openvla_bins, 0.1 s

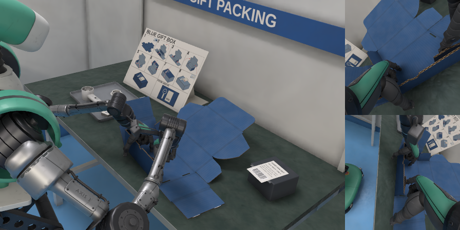R -45 176 1187, -9 94 33, -13 -34 93, 73, tips 15 -12 123, 14 109 122, 6 43 74, -10 40 66, -21 39 59. L -122 133 1359, -17 89 42, -83 11 -55, 65, tips 16 8 122, 15 -100 125, 6 -44 74, -10 -40 66, -21 -39 59. Base. Camera 817, 6 -87 -49

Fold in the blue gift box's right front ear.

128 128 128 128 128 128 194 128 128 128 128 127 128 128 128 128 128 128 128 128 128 128 128 128 128 128 128 128 134 128 128 128 128 128 128 128 128 128 128 128 128 128 128 128 128 128 128
